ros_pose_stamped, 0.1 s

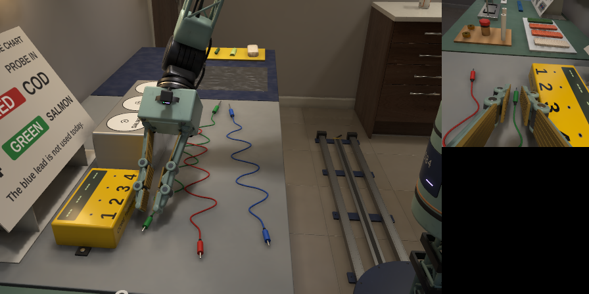R 813 308 49, 9 75 -66, 99 -13 0, 23. Base. Camera 607 932 526, 9 -87 -48, -100 -10 -1
pose: {position: {x: 0.8134, y: 0.3081, z: 0.0493}, orientation: {x: -0.683, y: -0.602, z: -0.311, w: 0.274}}
gripper: {position: 0.0233}
base: {forward: 0.0000, left: 0.0000, turn_left: 0.000}

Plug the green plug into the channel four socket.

pose: {position: {x: 0.8151, y: 0.3113, z: 0.0333}, orientation: {x: -0.683, y: -0.602, z: -0.311, w: 0.274}}
base: {forward: -0.0001, left: 0.0000, turn_left: 0.000}
